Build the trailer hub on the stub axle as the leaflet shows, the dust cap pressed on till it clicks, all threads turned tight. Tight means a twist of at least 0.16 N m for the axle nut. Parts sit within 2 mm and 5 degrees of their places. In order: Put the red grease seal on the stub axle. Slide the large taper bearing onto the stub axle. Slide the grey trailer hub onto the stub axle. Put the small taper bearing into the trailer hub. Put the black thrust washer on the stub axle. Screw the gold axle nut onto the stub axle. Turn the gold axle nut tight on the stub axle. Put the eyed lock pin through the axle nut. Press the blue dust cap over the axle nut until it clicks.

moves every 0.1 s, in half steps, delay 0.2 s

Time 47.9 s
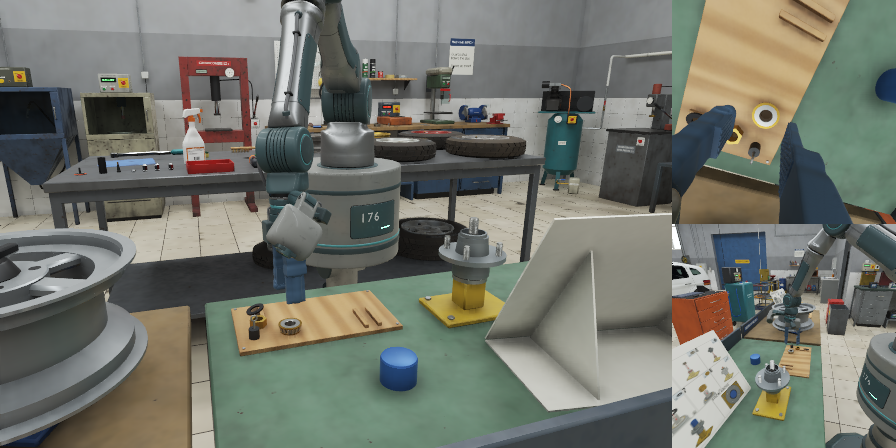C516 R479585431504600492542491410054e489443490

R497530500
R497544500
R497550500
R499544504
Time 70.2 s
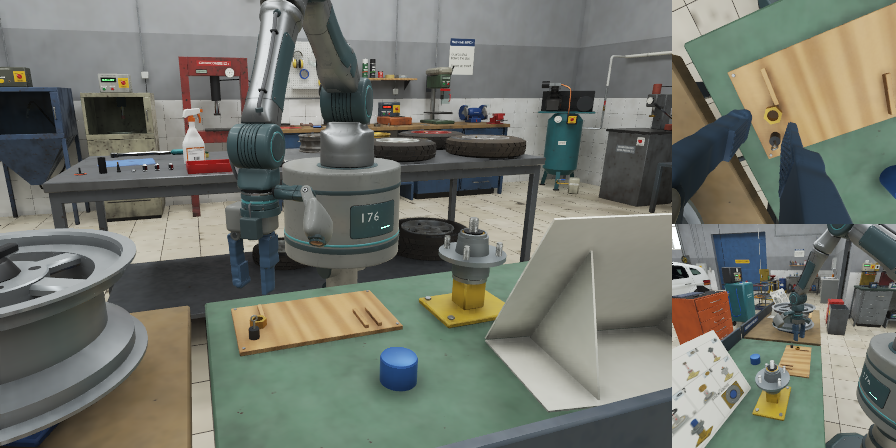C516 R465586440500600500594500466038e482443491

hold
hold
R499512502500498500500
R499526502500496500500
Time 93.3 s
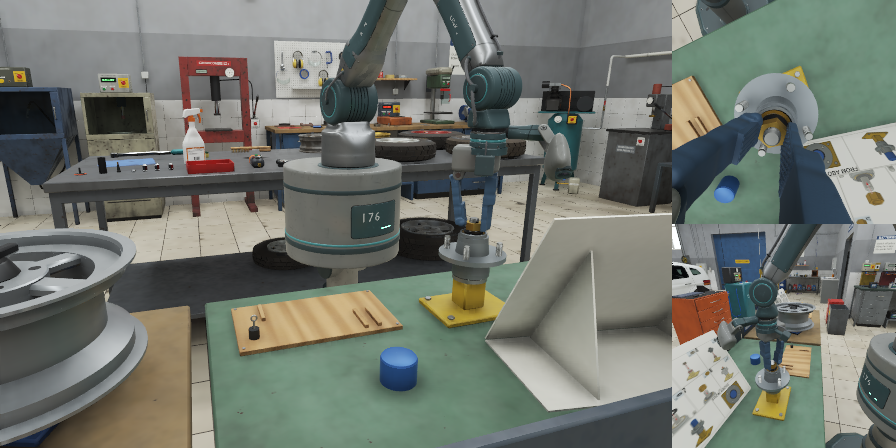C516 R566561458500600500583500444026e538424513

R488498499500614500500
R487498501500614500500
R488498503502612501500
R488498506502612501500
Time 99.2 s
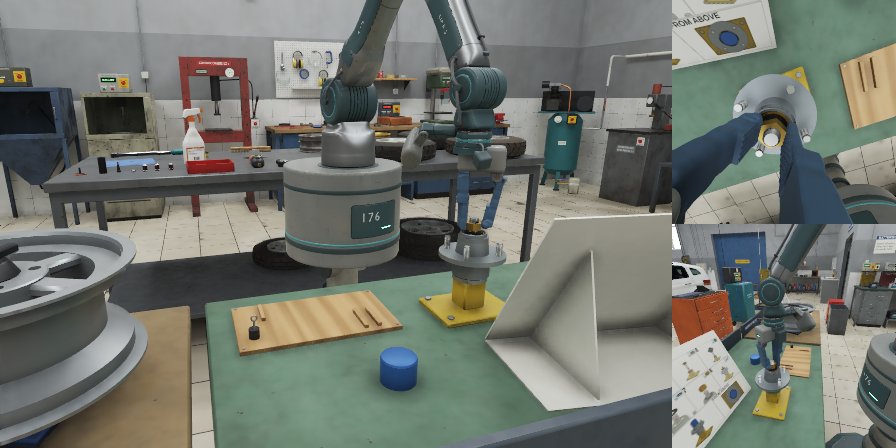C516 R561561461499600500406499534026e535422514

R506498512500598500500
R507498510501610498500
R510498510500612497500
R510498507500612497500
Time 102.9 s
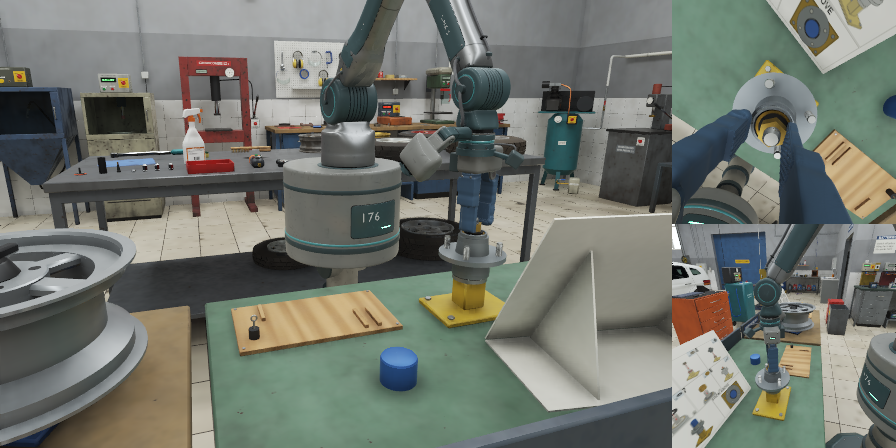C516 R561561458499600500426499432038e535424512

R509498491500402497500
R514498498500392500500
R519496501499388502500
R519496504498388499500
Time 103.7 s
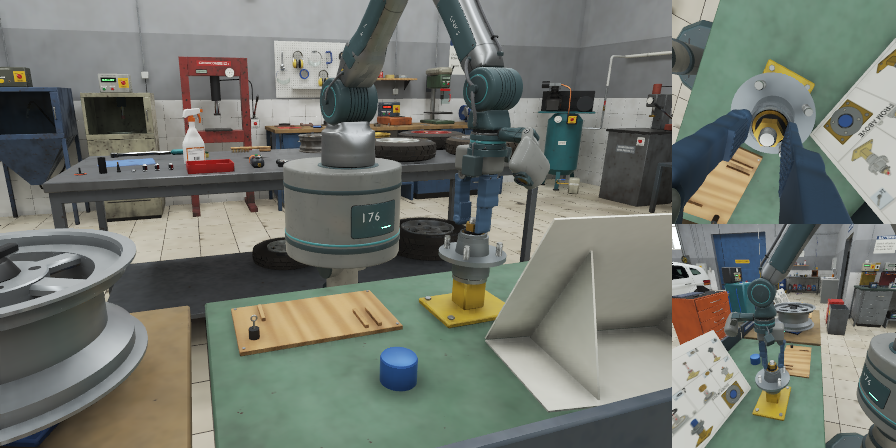C516 R566561457499600500565500424038e538425512

R506498519501388498500
R502498518500388500500
R499498519500388500500
R496496519501388498500
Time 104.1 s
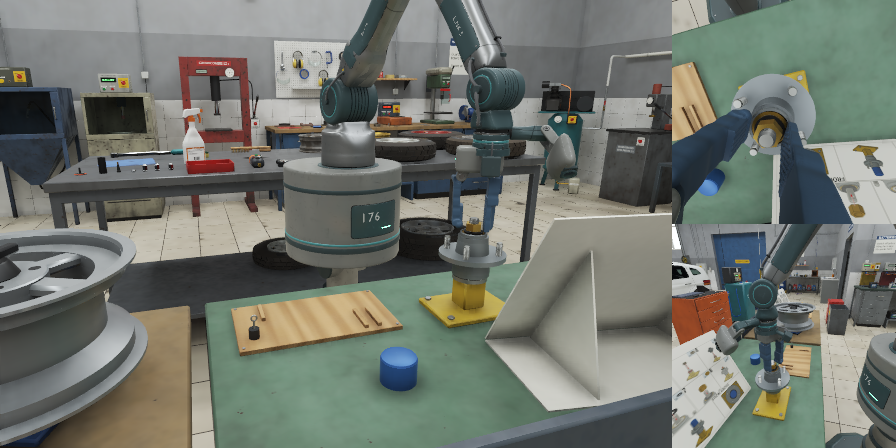C516 R568562460499600500600501499038e539424514

R491496516501388498500
R487498515500388500500
R485498514500388500500
R483498510500388500500
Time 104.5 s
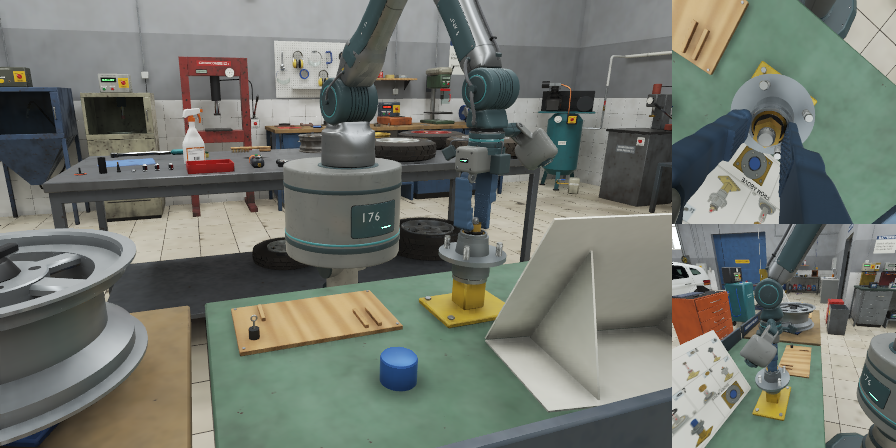C516 R567561464500600499567501575038e538423515

R481498506502388501500
R482496502502388501500
R482496497500388500500
R484498495499386502500
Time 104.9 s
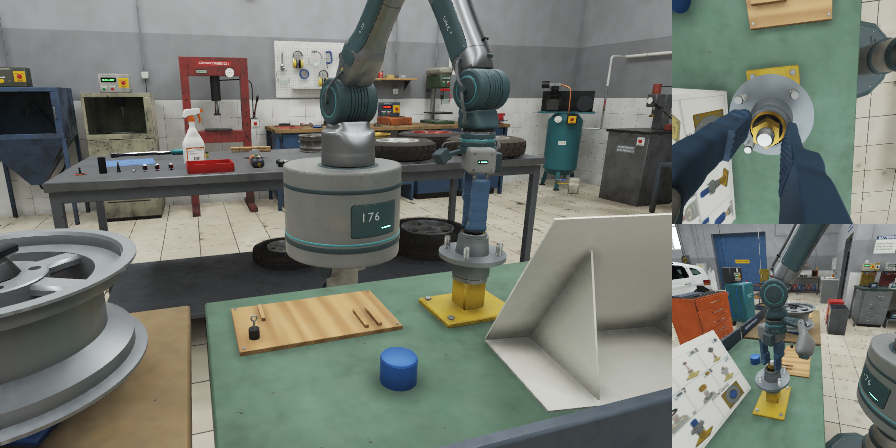C516 R563561465500600500488500599038e536422516

R485498494499386502500
R490498490500396500500
R497498488500414500500
R503498490499440502500
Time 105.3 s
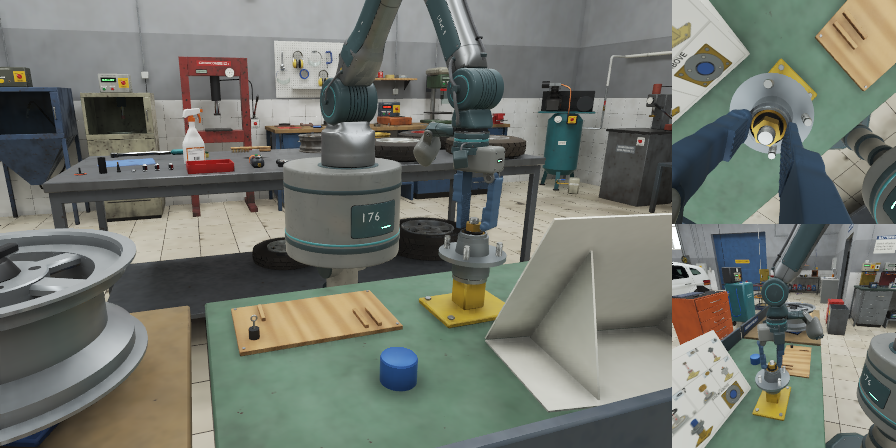C516 R560561463500600500419500558038e535422515

R502498497499472502500
hold
hold
hold
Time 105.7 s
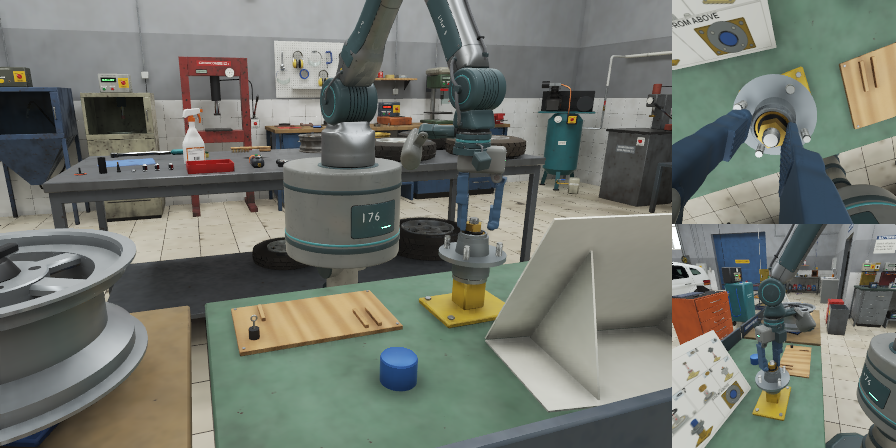C516 R560561461500600500406500533038e535422514

R500498503500502500462
hold
hold
hold
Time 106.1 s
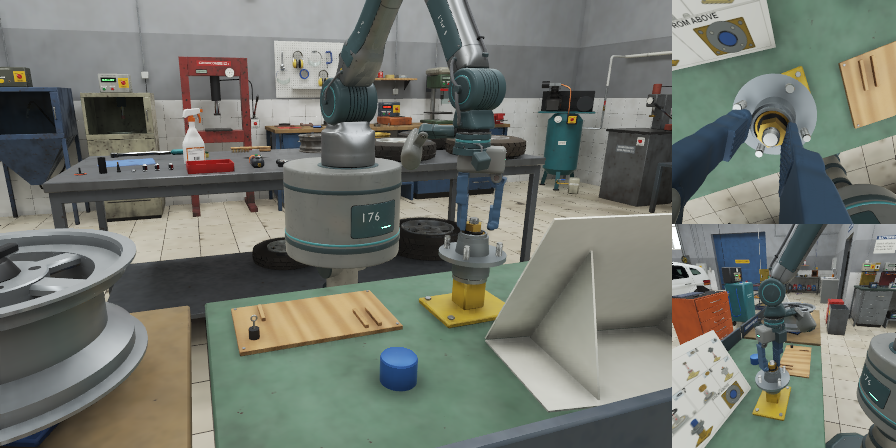C516 R561561461499600500406500534027e535422514

hold
hold
R498496503498516499500
R501498506498544499500
R503498510498574499500
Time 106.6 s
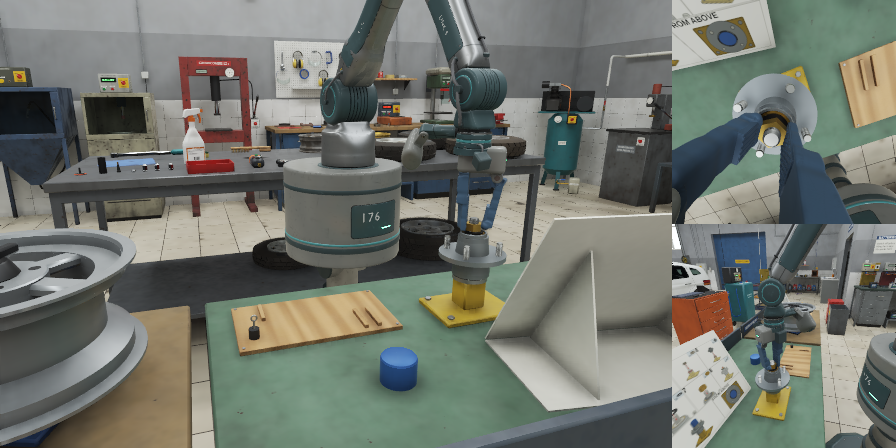C516 R561561461499600500407499536026e535422514

R505498511498596499500
R506498509501606498500
R509498509501610498500
R508498506500610497500
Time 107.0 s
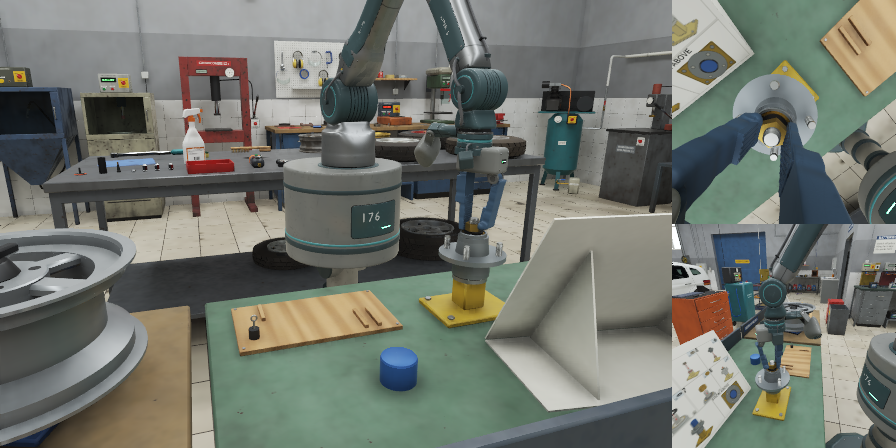C516 R562562463499600499443500582026e536422515

R509498504500610497500
R509498501500610497500
R508498499498610499500
R507498497498612499500
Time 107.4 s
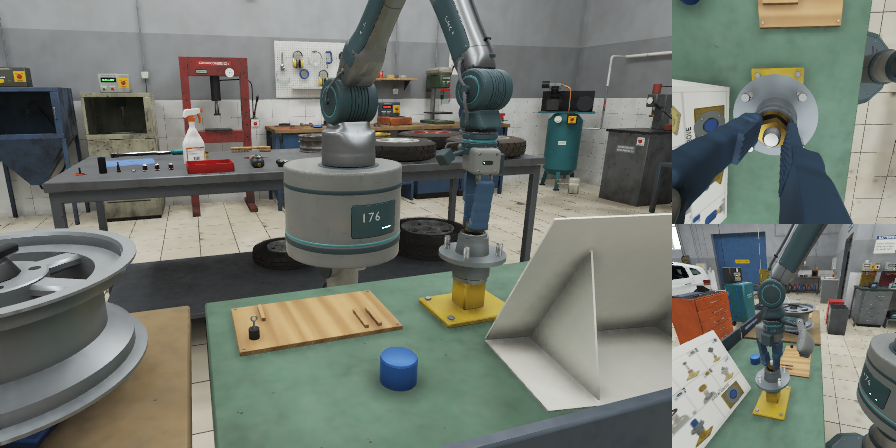C516 R565562463499600500521500598026e537423515

R505498496498612499500
R504498495498612499500
R502498494498610499500
R500498493500610500500
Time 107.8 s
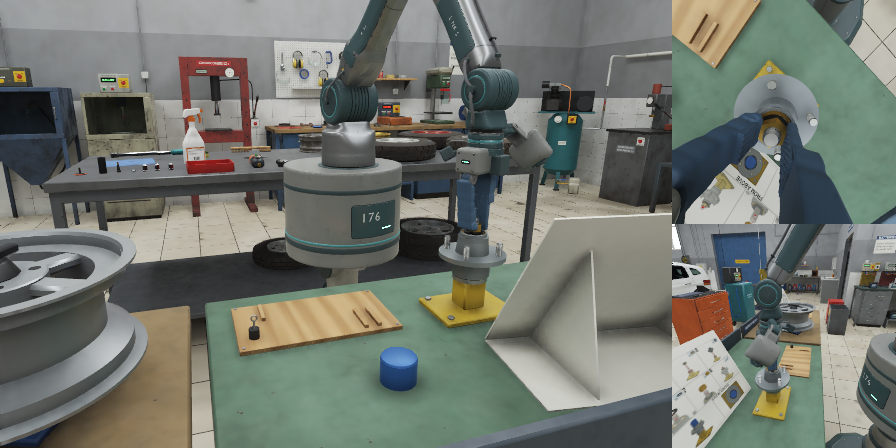C516 R567562461499600500587501550026e538424514

R497498493500612500500
R495498494500612500500
R494498495500612500500
R491498496499612502500
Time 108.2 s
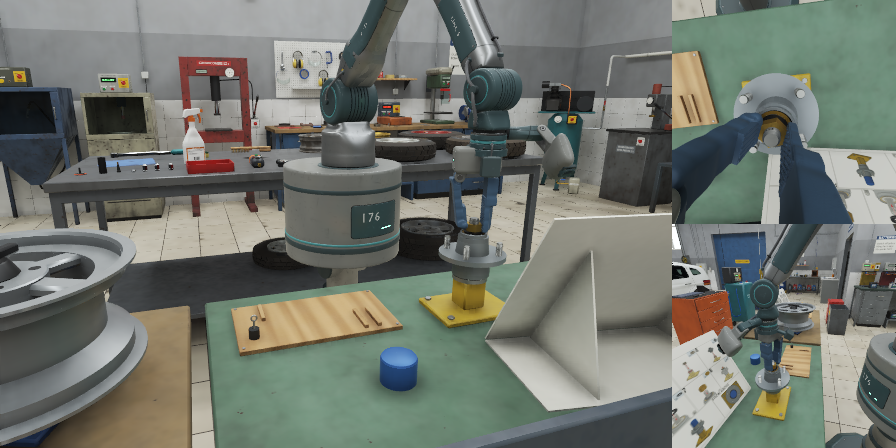C516 R567562459500600500595500469026e538425513

R490498497499610502500
R488498499500610500500
R489498502500610500500
R489498502502602501500
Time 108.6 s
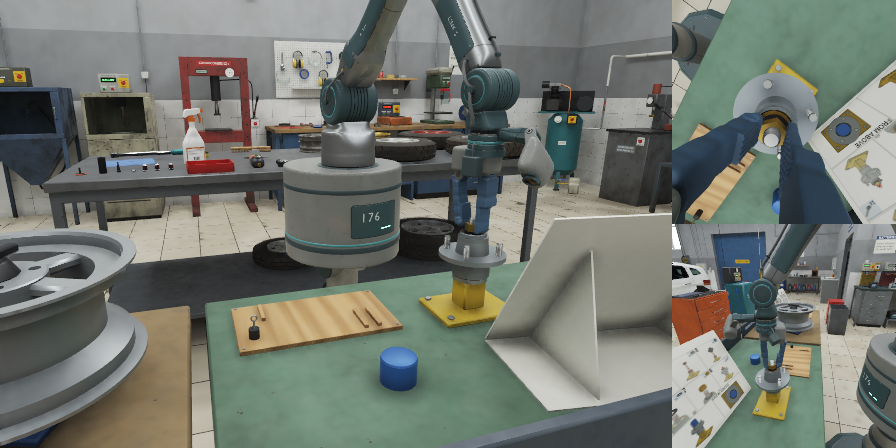C516 R565562457500600500541500409026e537425512

R491498506502588501500
R494498505502562501500
R495498506502530501500
hold
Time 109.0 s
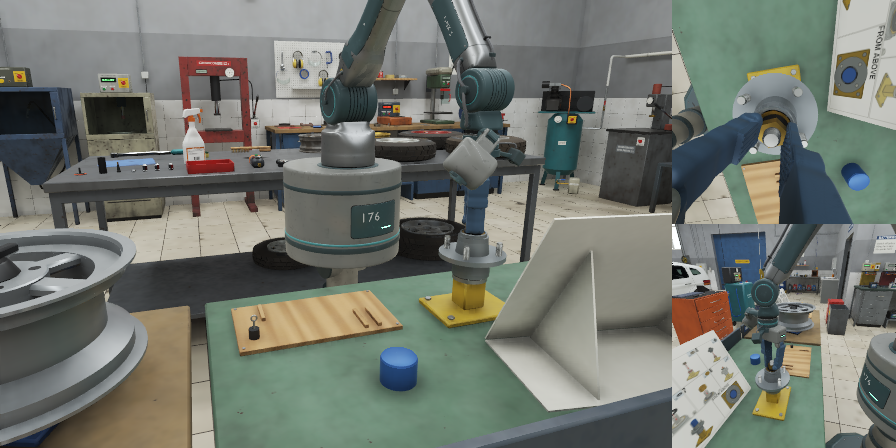C516 R563562457500600499474499404028e536424512

hold
R498498506502502501510
hold
hold
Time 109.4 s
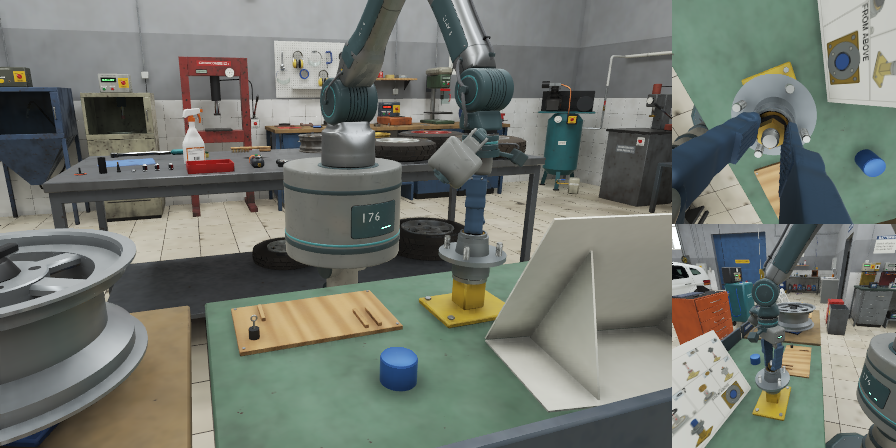C516 R563562457500600499467499406028e536424512

hold
hold
R499498502
R497498498
hold
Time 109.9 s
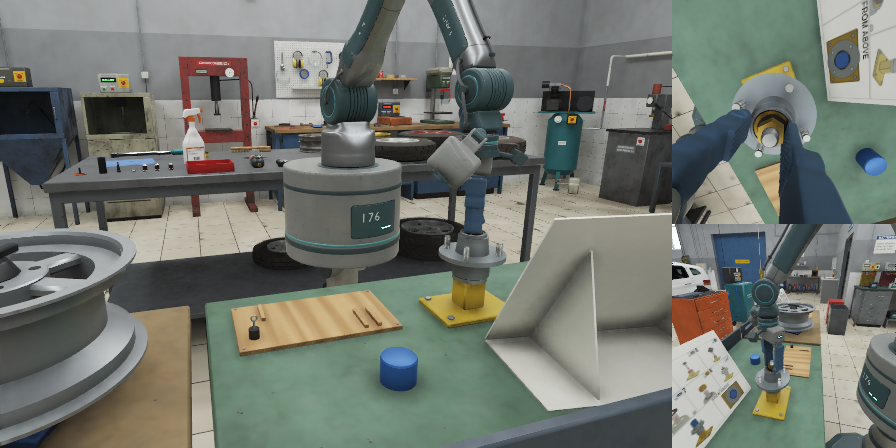C516 R562562457500600499466499406038e536424512

hold
hold
R500480500500500500482
R500460500
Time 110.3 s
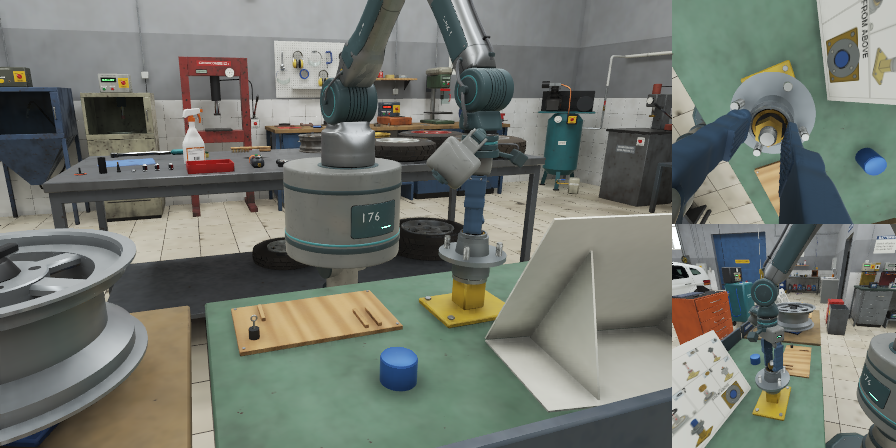C516 R562562456500600500466500406038e536425511

R496444499497500498500
R486440495495502494500
R458452487491506489500
R428468477486512482500
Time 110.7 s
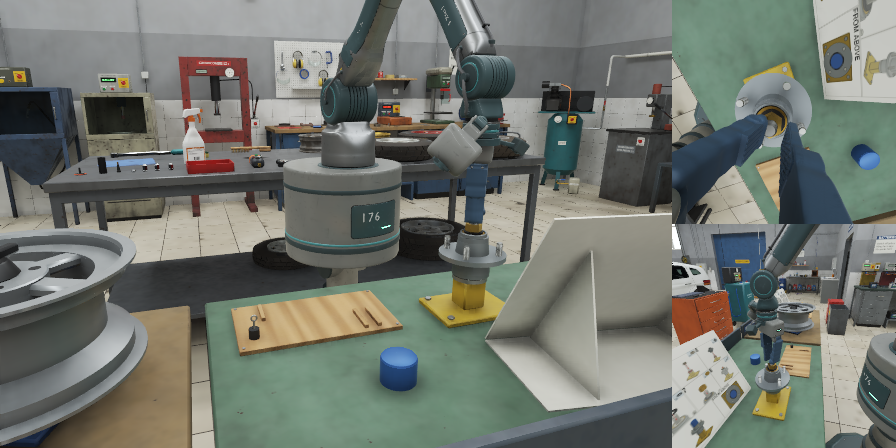C516 R562553456501600498466499406020e532419517

R402484469478514479500
R390492465471512482500
R391500466466500495500
R397506468461488509500
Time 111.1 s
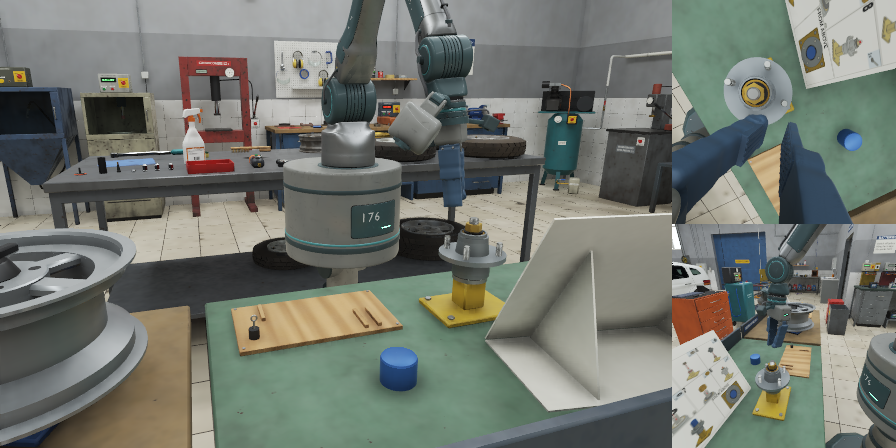C516 R545548450514598485458492410020e518414522

R402510471461474524500
R404512475463464537500
R416512476468462544500
R425516481474464543500
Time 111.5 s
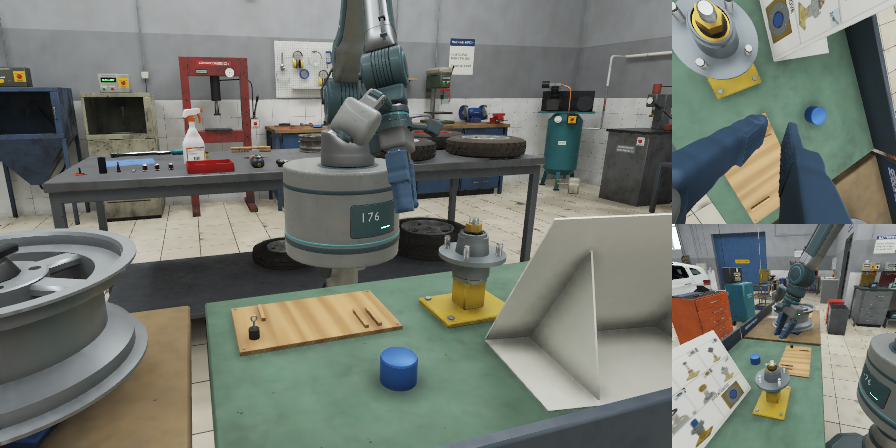C516 R523549443509592461471465411020e512413522

R423518484477470545500
R414520480481480550500
R405524478483490557500
R400528477490498565500
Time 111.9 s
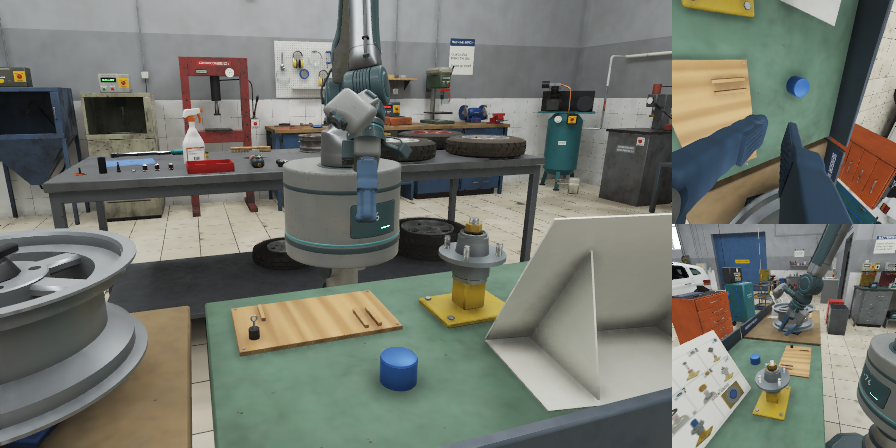C516 R506552438492583445508445417020e509416517

R398530481498504570500
R400532482507510572500
R403536484515514572500
R407544485521518567500
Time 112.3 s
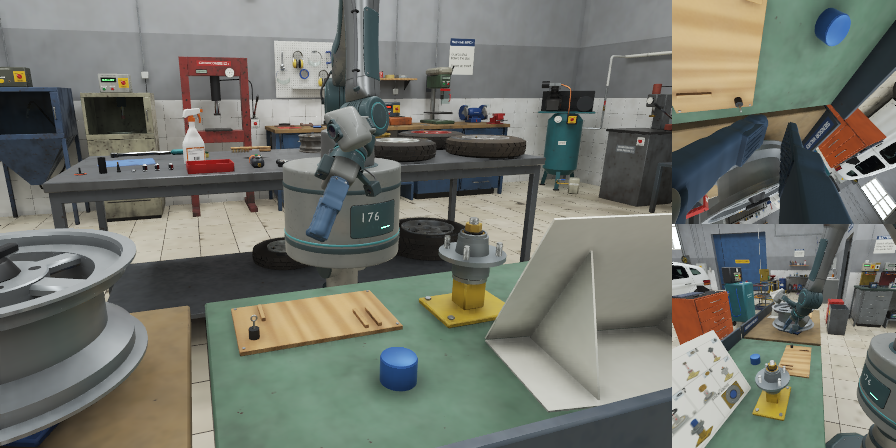C516 R484559433457568441534452419020e511428501

R409554486524524562500
R423564491524524552500
R442572495524520539500
R467560498516514526500
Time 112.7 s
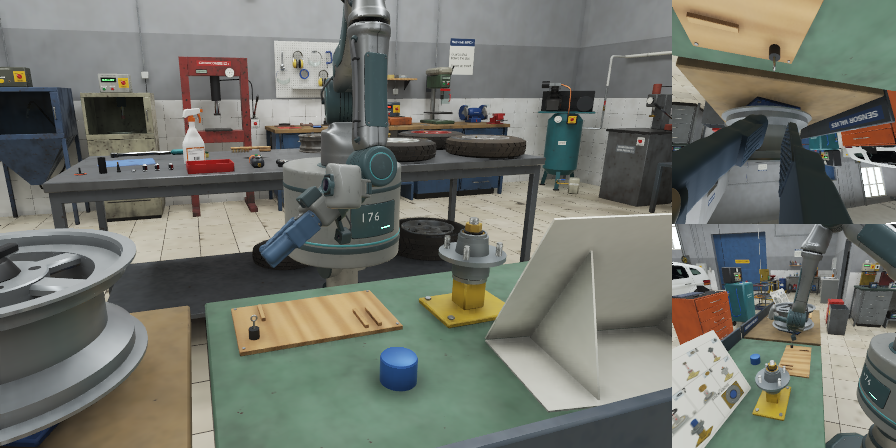C516 R463569429422548460537484409020e512452482

R487544501509508514500
R500524500
hold
hold
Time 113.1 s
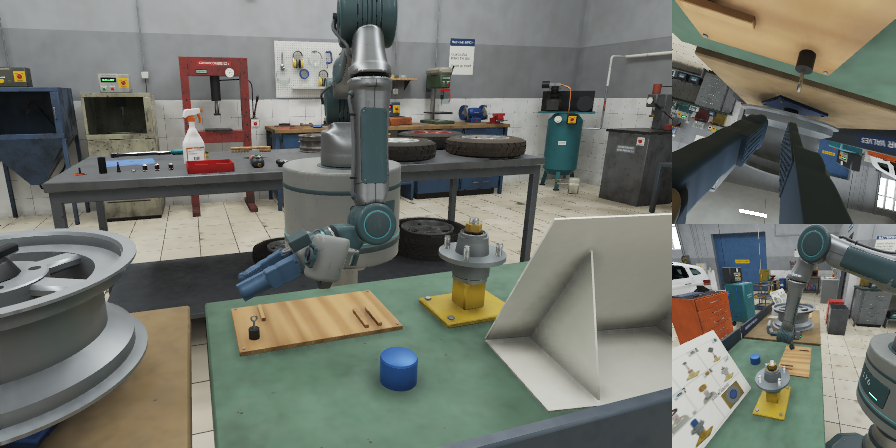C516 R456581428412538473530500404020e512467475

hold
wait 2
R503498502
hold
hold
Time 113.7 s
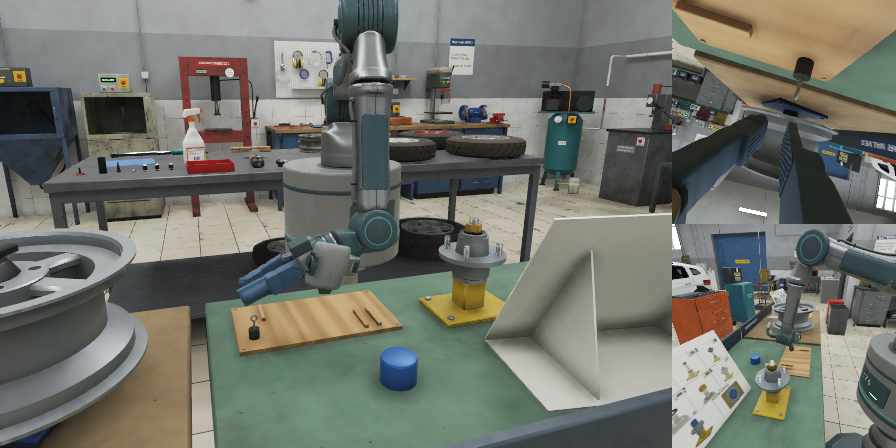C516 R457582428412538472530500405020e513467475

hold
R498510499
R498526496
R498534496
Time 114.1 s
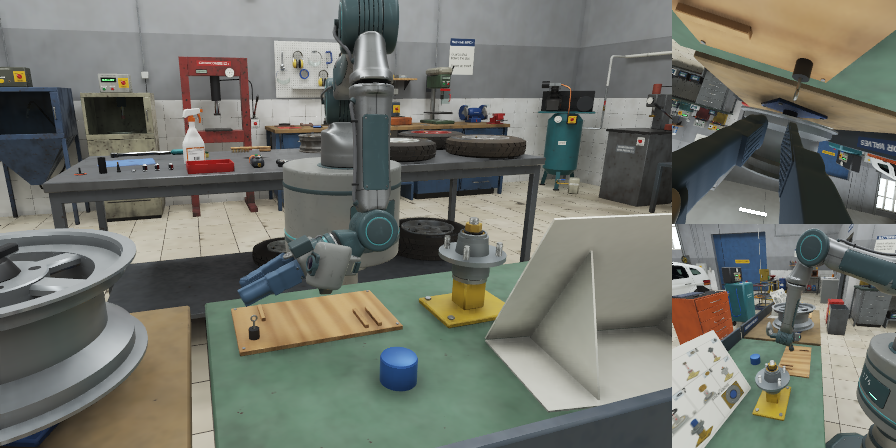C516 R457583427412538472530500405020e513468475

R500532500
R499522504
R500512507
R499504504
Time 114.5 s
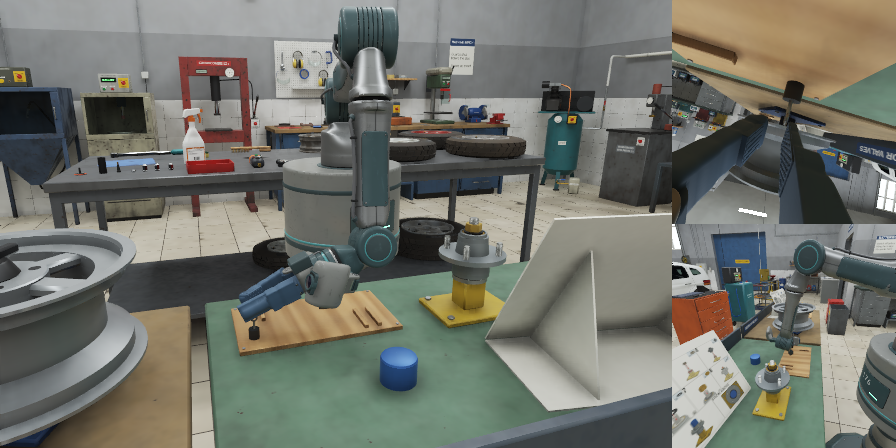C516 R456590427412538472530500405020e512475473

hold
R500498503
hold
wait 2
R500496503500500500480
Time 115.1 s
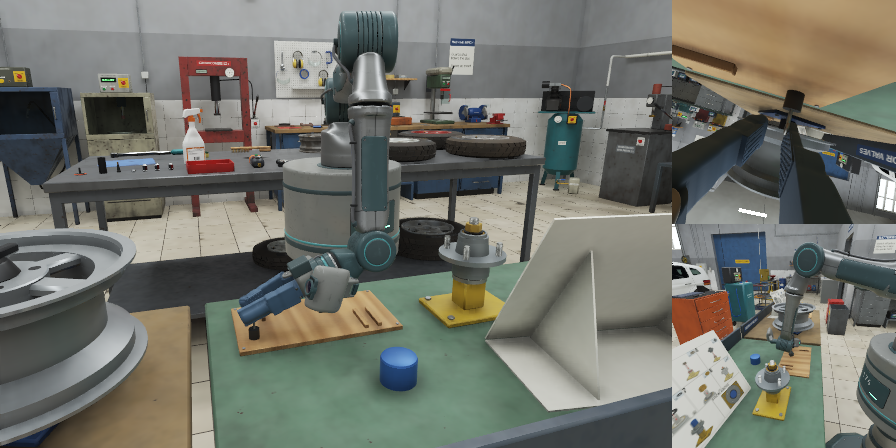C516 R456591427412538472530500405020e512476472

hold
hold
hold
hold
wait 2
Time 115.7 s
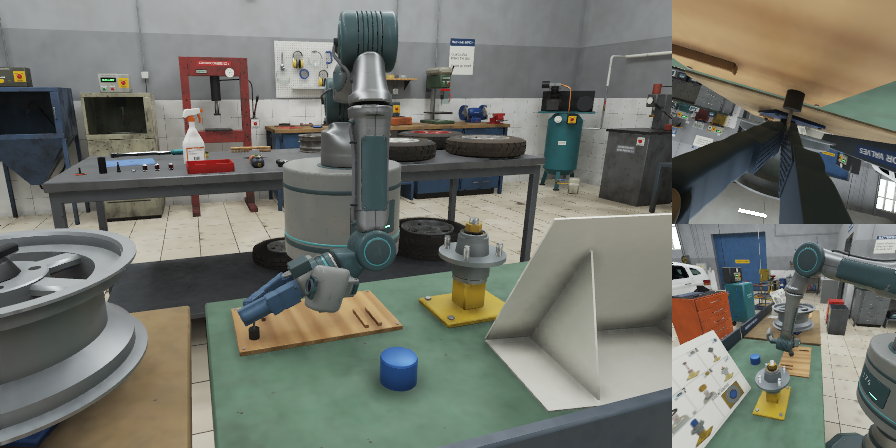C516 R456591427412538472530500405002e512475472

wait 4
R499496504
hold
hold
hold
R500480503
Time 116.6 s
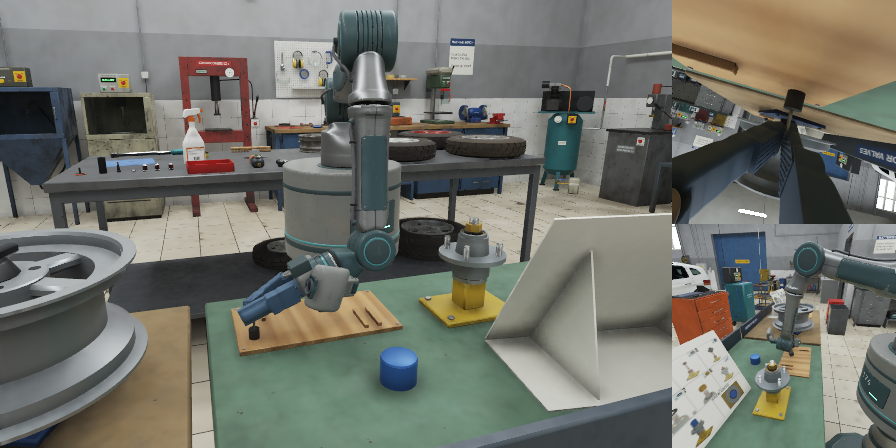C516 R456591427412539472530500405002e512475472

R500462503
R503448502498502499500
R506442505495502494500
R523430512486502478500
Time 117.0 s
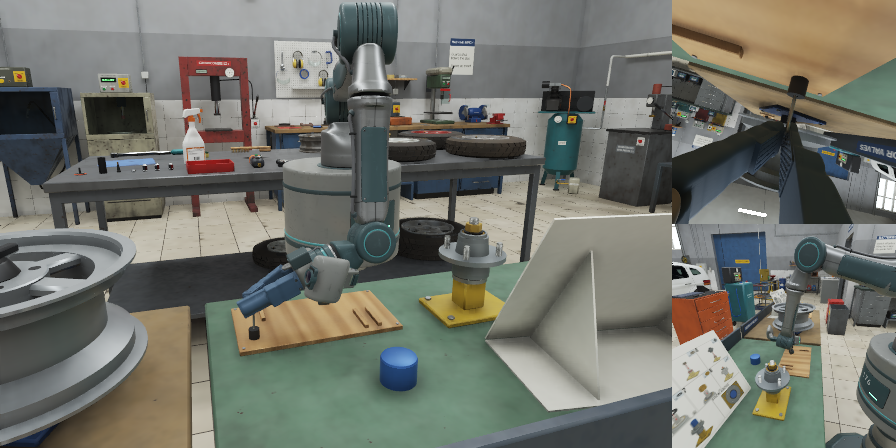C516 R456584427412539472530499405002e512469474

R542420520481504462500
R562426530477508446500
R576442535476510438500
R579456535475512435500
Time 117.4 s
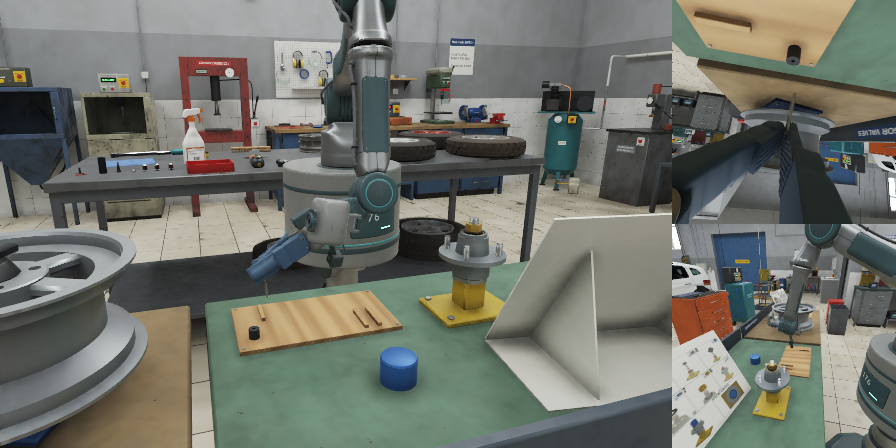C516 R465569431424556468524479405002e513445486

R577468533478516432500
R574474534480520432500
R573478533483520431500
R574482531488522432500
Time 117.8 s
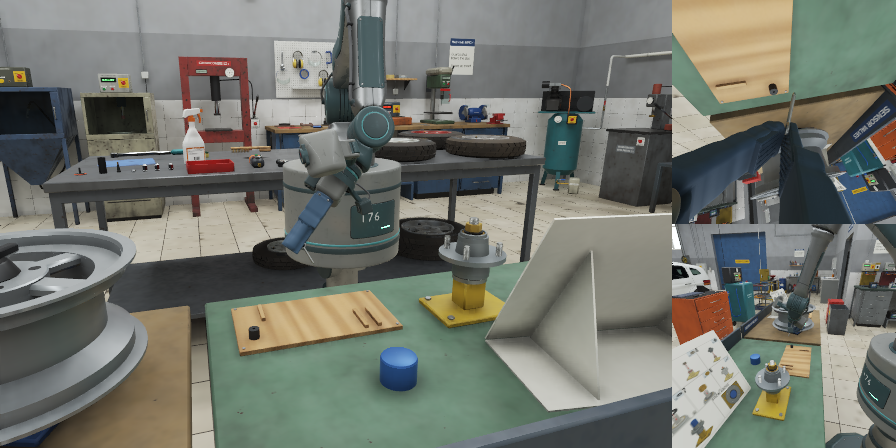C516 R481562438453580463498457410002e510425504

R574484531490522431500
R574484531493522431500
R573486533498524432500
R571488532503524431500
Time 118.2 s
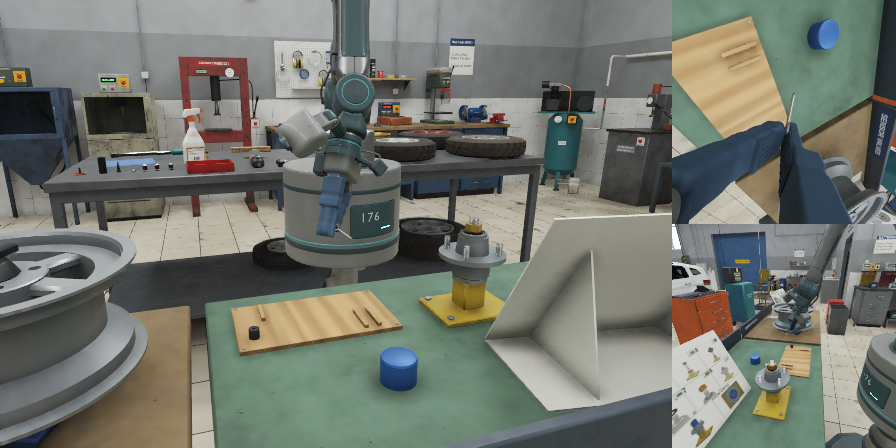C516 R497558445490592461462460417002e505416516

R570488533506526430500
R567488534510526431500
R567486531514526433500
R567490531518524434500
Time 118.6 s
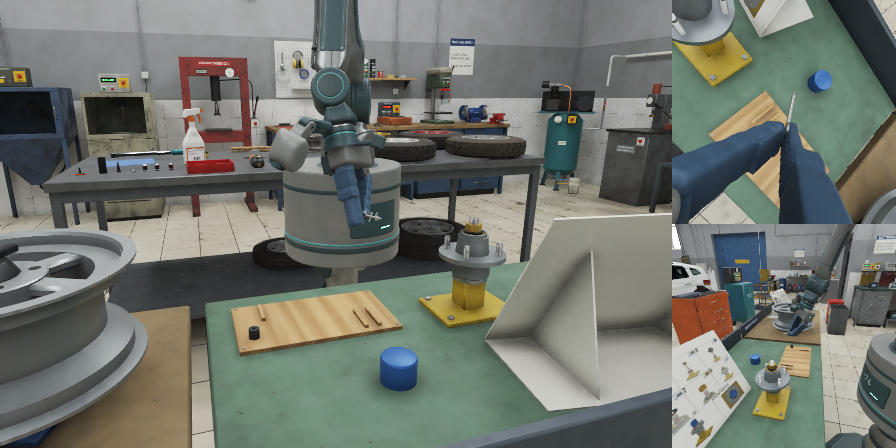C516 R512556451528588463433490426002e500415519

R565490530520524435500
R565490530524522436500
R565488532527520436500
R565490532531518436500
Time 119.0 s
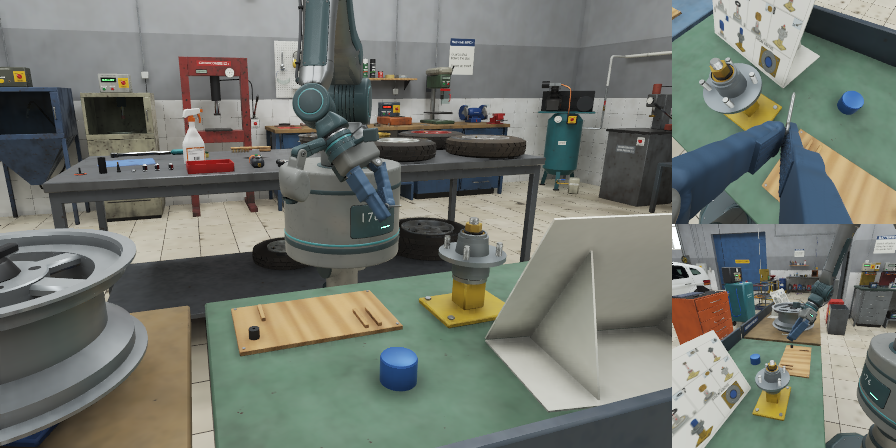C516 R526554458561572467427535442002e494419513

R565492532533516437500
R569494535534512439500
R571494539537510438500
R576496542541506440500
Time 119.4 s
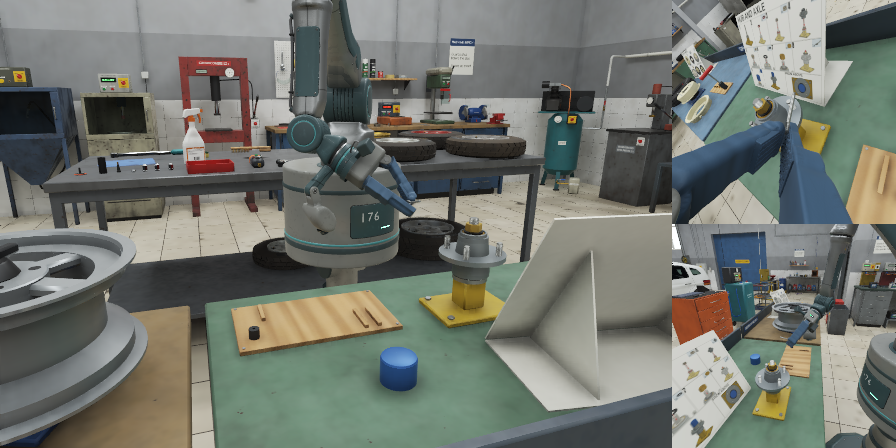C516 R540552464584546473447576463002e490430501

R580500543542500442500
R582508544539494449500
R576516542535492459500
R554522534527492473500
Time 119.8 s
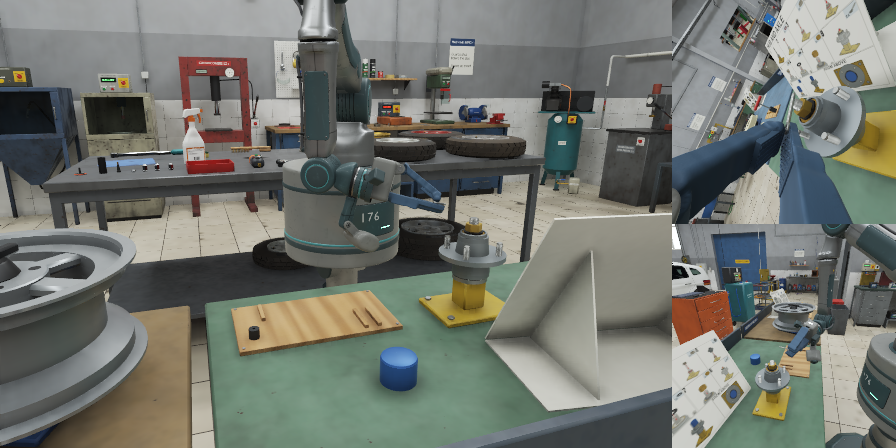C516 R557552472597515481483598491002e494448485

R531524522516494485500
R512514511
R504504505501500498500
hold
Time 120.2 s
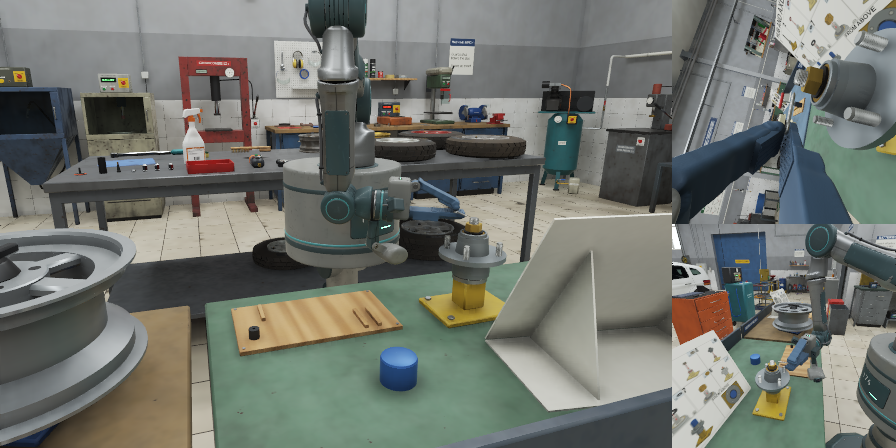C516 R565556477599503487497600504002e500461478

hold
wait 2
R504500498500498500500
R508504496
R506502495500498500500
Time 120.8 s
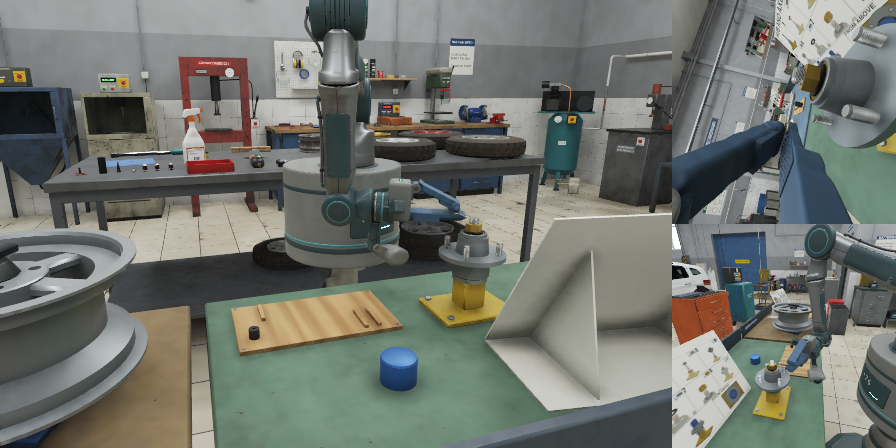C516 R565557477599503487497600505002e500461478

R504498495
hold
R502498501
hold
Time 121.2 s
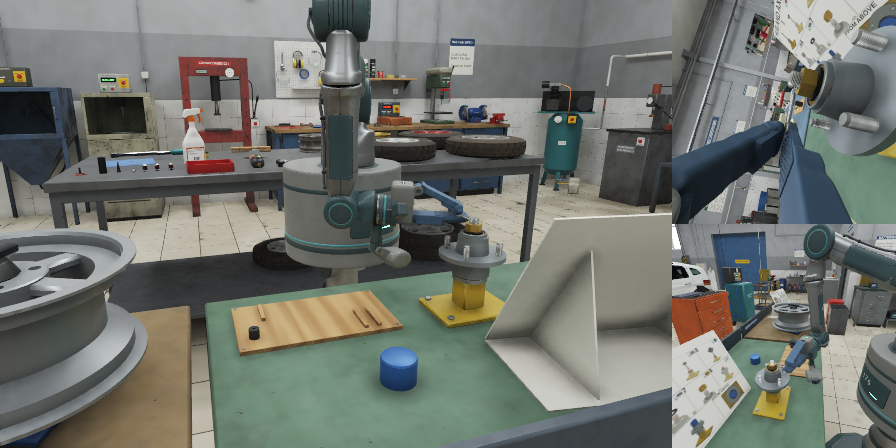C516 R566557475599503488497600505002e501461477

hold
R501498498
R502498494
R503498490
R505496486
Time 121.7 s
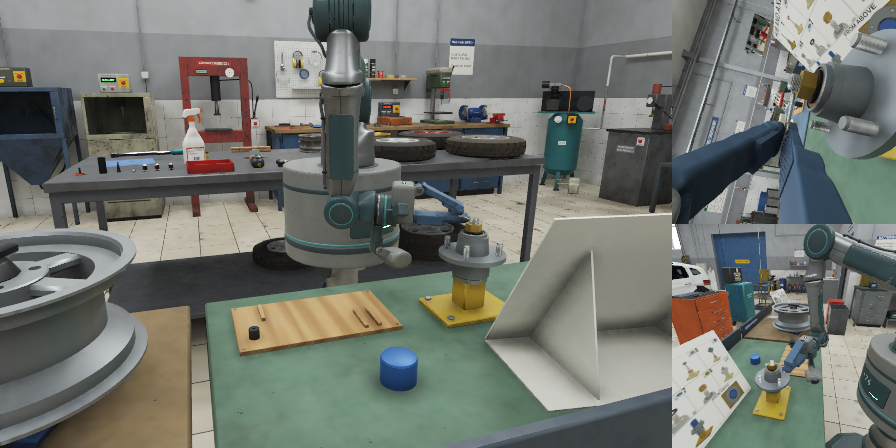C516 R566557474599503488497600505002e502462477

R507496487
R507498487
R506498485
R506498485
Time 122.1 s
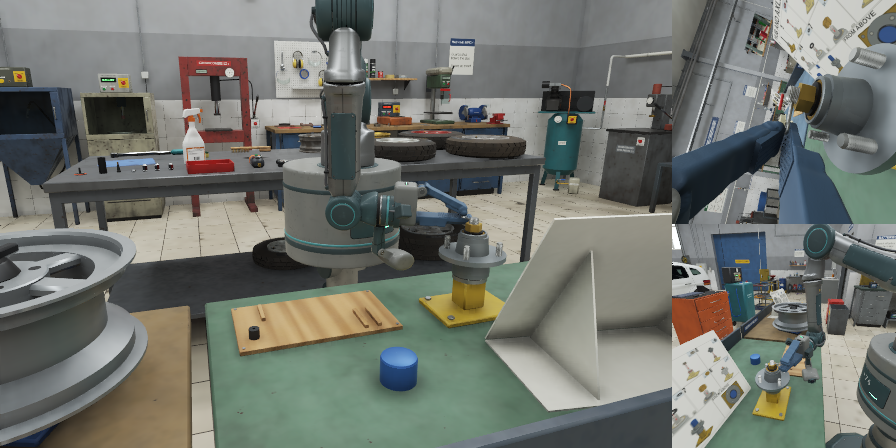C516 R567557471599503488497600505002e503461477

R505498486
R505498489
R504498495
hold
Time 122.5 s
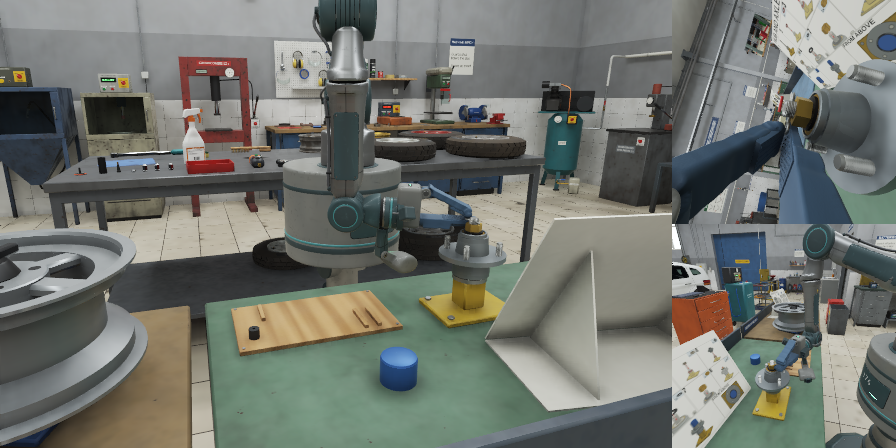C516 R568557467599503488497600505002e504461477

hold
R499498502500500500510
hold
hold
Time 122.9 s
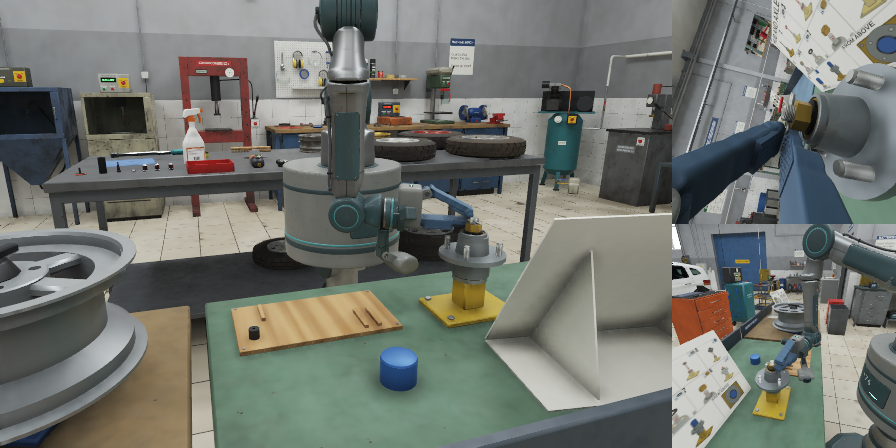C516 R568557467599503488497600505005e504461477

hold
R499498504
R499502509
R498504516
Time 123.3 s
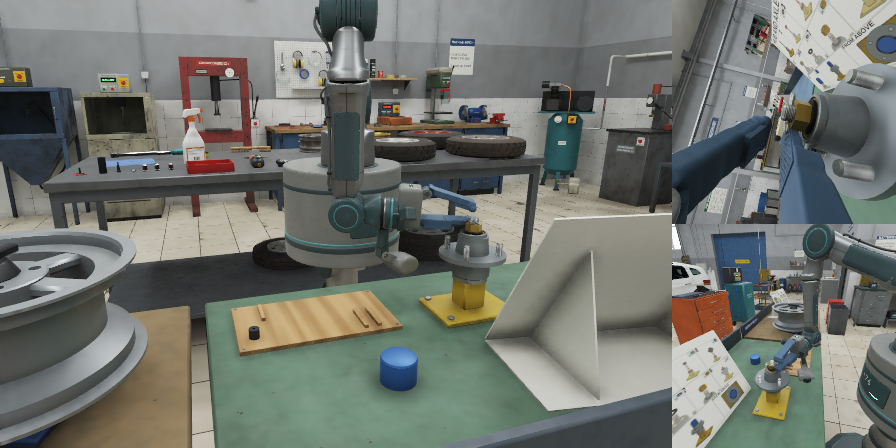C516 R568557467599503488497600505016e504461477

R495502524
R494498523
hold
R501498506
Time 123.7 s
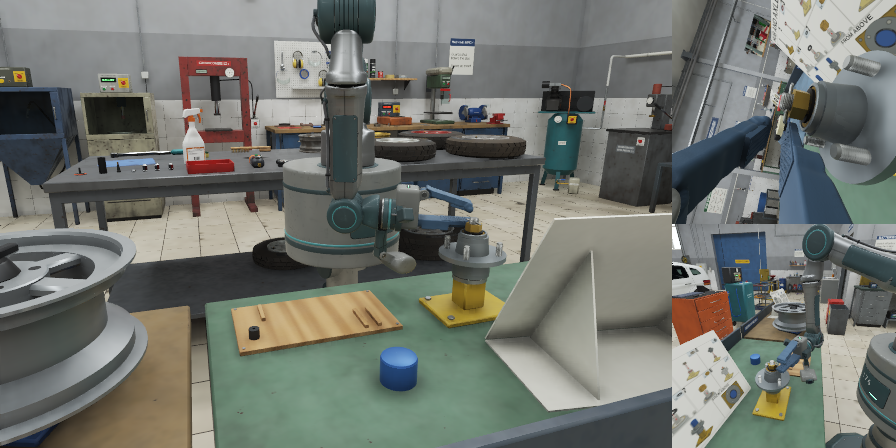C516 R567558471599503488497600505016e503462477

R502498504
hold
hold
R500478503500500500540
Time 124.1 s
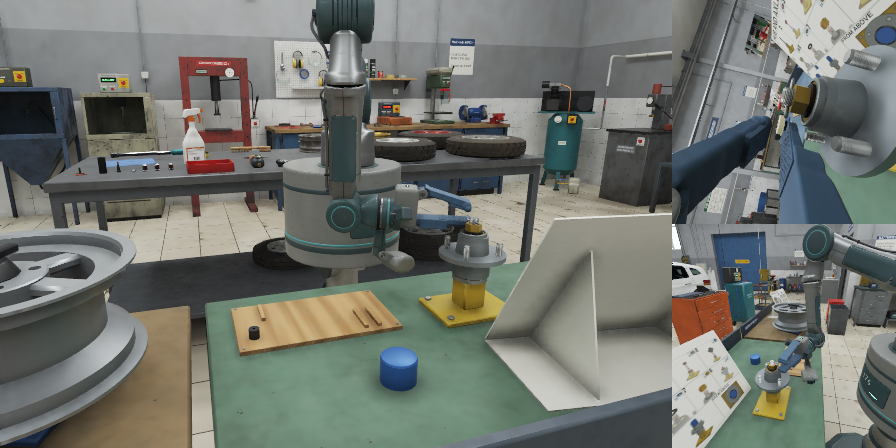C516 R567558471599503488497600505016e503462477

R499460502499500502540
R495452494499498504540
R488454479500494507537
R472468453501486516500
